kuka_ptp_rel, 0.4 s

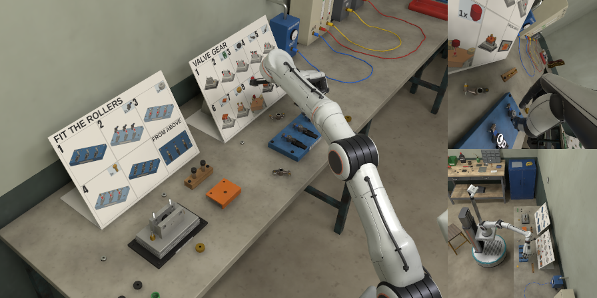R joints 24 49 43 -74 94 19, 666 -451 69, -39 -18 -90, 30 -95 6, 13, tips 21 42 177, 22 91 179, 9 63 101, -14 57 92, -30 55 82. Torso joints 346. Base. Camera -52 740 1099, 51 -54 -67, -72 -69 0

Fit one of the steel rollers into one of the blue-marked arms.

PTP_REL {A1 0.05, A2 -0.04, A3 -0.18, A4 -0.03, A5 0.15, A6 -0.26}
GRIP(12.3)
SET_index({index_x 0.1, index_y 1.1, index_z 0.0})
SET_middle({middle_x 0.2, middle_y -1.3, middle_z 3.3})
SET_little({little_x 0.0, little_y 0.9, little_z 0.8})
